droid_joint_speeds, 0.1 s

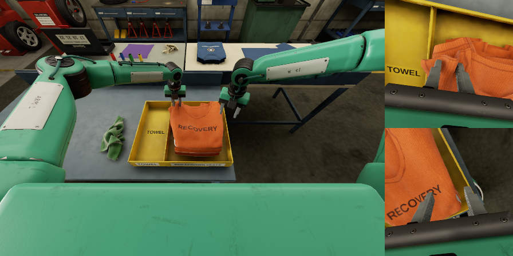R joints 112 37 -123 113 -80 65 -91, 524 -170 1033, -1 1 -100, -35 -94 -1, 56. L joints 89 20 -109 75 95 -71 55, 675 92 938, -1 1 -100, 0 -100 -1, 27. Torso joints 718. Base. Head 0 56. Camera 128 -1 1496, 56 0 -83, 0 -100 0

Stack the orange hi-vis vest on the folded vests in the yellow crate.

[0.00, 0.00, 0.00, 0.00, 0.00, 0.00, 0.00, 0.49, 0.02, 0.03, -0.02, 0.07, -0.08, 0.05, 0.06, 0.84, 0.000, 0.000, 0.000, 0.00, 0.00, 0.00]
